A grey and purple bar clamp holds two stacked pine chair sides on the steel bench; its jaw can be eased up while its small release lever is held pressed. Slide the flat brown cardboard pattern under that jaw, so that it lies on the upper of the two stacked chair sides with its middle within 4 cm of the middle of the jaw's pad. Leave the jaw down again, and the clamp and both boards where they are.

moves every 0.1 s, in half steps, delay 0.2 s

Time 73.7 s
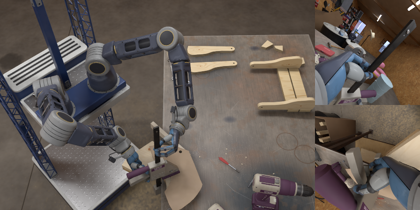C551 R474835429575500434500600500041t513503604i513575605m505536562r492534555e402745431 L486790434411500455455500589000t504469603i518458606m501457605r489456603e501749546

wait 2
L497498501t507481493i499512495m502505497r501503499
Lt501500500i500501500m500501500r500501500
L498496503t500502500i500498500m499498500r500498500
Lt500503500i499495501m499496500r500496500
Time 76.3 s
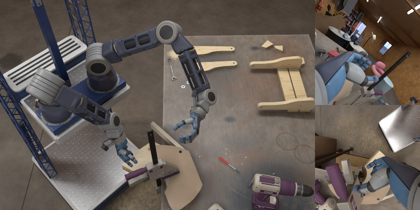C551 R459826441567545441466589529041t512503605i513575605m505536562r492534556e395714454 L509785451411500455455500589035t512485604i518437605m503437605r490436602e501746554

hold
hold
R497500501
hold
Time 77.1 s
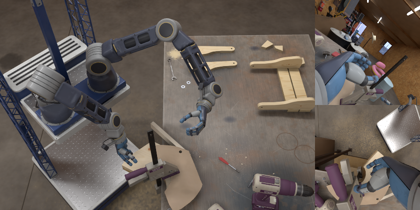C551 R459826441566547442465588531041t512503605i513575605m505536562r492534556e395713456 L515782457411500455455500589035t512485604i518437605m503437605r490436602e500746556

L497498501
hold
hold
hold
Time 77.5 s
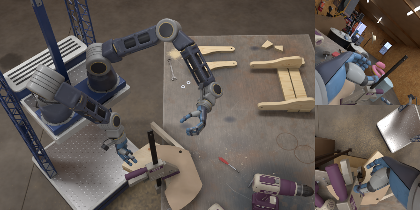C551 R459826441566547442465588531041t512503605i513575605m505536562r492534556e395713456 L515782457411500455455500589035t512485604i518437605m503437605r490436602e500746556

done
